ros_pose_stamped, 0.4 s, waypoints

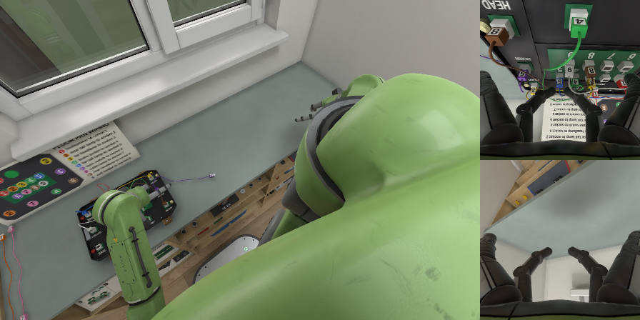R 323 -621 147, 44 -24 -87, 48 88 0, 126, tips 18 -98 131, 18 104 128, -18 21 146, -18 -22 147. L 477 113 59, 50 -1 -87, 1 100 0, 126, tips 18 98 131, 18 -104 128, -18 -14 146, -18 14 147. Base. Camera 84 -41 728, 39 -29 -87, -60 -80 0
right_pose: {position: {x: 0.3229, y: -0.6210, z: 0.1468}, orientation: {x: 0.242, y: 0.936, z: -0.063, w: 0.249}}
right_gripper: {position: 0.1261}
right_thumb: {thumb_x: 0.0183, thumb_y: -0.0983, thumb_z: 0.1313}
right_index: {index_x: 0.0184, index_y: 0.1037, index_z: 0.1281}
right_middle: {middle_x: -0.0184, middle_y: 0.0213, middle_z: 0.1464}
right_ring: {ring_x: -0.0184, ring_y: -0.0217, ring_z: 0.1467}
left_pose: {position: {x: 0.4775, y: 0.1129, z: 0.0588}, orientation: {x: 0.007, y: 0.966, z: -0.003, w: 0.258}}
left_gripper: {position: 0.1261}
left_thumb: {thumb_x: 0.0184, thumb_y: 0.0983, thumb_z: 0.1306}
left_index: {index_x: 0.0184, index_y: -0.1040, index_z: 0.1279}
left_middle: {middle_x: -0.0184, middle_y: -0.0145, middle_z: 0.1461}
left_ring: {ring_x: -0.0184, ring_y: 0.0144, ring_z: 0.1466}
base: {forward: 0.0000, left: 0.0000, turn_left: 0.000}

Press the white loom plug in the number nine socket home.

right_pose: {position: {x: 0.3228, y: -0.6211, z: 0.1466}, orientation: {x: 0.242, y: 0.936, z: -0.063, w: 0.249}}
right_thumb: {thumb_x: 0.0183, thumb_y: -0.0984, thumb_z: 0.1312}
right_index: {index_x: 0.0184, index_y: 0.1040, index_z: 0.1278}
right_middle: {middle_x: -0.0184, middle_y: 0.0211, middle_z: 0.1470}
left_pose: {position: {x: 0.4693, y: 0.1171, z: 0.0938}, orientation: {x: 0.007, y: 0.966, z: -0.003, w: 0.258}}
left_thumb: {thumb_x: 0.0184, thumb_y: 0.0983, thumb_z: 0.1305}
left_middle: {middle_x: -0.0184, middle_y: -0.0143, middle_z: 0.1461}
left_ring: {ring_x: -0.0184, ring_y: 0.0143, ring_z: 0.1467}
base: {forward: 0.0000, left: -0.0001, turn_left: 0.000}
